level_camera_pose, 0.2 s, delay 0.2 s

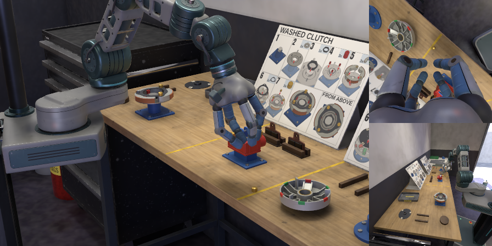R 120 530 1295, 28 95 -14, -36 24 90, 28, tips 0 -24 158, 23 0 158, 0 24 157, -23 0 158. Base. Camera 654, -2 35 94, 100 5 0
R530633574528595486464524590028t500500500i500500500m500500500r500500500 B500500500

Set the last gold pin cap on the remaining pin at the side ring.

R534647564501600500459501591028
